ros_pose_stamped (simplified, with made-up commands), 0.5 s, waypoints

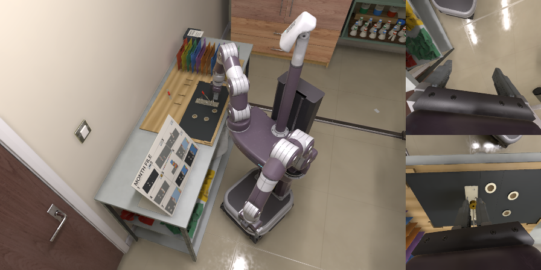R -52 -496 97, 9 -9 -99, 77 64 1, 17. L 402 229 114, 0 0 -100, 0 100 0, 94. Base. Camera 791 480 1482, -34 -47 -81, -75 66 -6
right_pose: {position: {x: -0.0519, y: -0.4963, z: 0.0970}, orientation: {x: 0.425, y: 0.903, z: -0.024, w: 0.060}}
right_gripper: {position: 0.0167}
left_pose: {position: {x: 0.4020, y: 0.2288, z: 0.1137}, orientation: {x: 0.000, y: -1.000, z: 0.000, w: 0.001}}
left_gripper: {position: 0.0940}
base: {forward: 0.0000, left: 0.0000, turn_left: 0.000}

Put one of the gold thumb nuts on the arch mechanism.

right_pose: {position: {x: -0.0570, y: -0.4954, z: 0.0436}, orientation: {x: 0.419, y: 0.906, z: -0.027, w: 0.056}}
right_gripper: {position: 0.0000}
left_pose: {position: {x: 0.4020, y: 0.2282, z: 0.1139}, orientation: {x: 0.000, y: -1.000, z: -0.001, w: 0.000}}
base: {forward: -0.0002, left: -0.0002, turn_left: 0.000}
